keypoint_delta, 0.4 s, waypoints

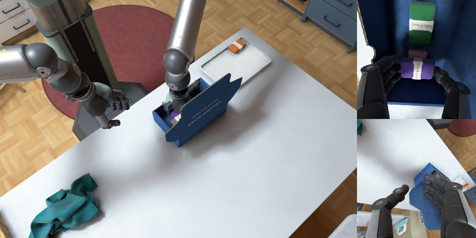R -217 791 450, 33 94 9, 12 -13 98, 32, tips 0 -25 145, 23 24 146, 0 24 146, -23 24 147. L -33 975 542, 0 100 0, 63 0 -78, 67, tips 0 45 145, 23 -40 146, 0 -40 146, -23 -40 146. Base. Camera 1841, -4 88 48, 100 4 0

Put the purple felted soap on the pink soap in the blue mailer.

R499500500500500495501499504t500500500i500499500m500501501r500500500 L500505501503499496497500503t500501500i500499500m500499500r500499500 B500500500
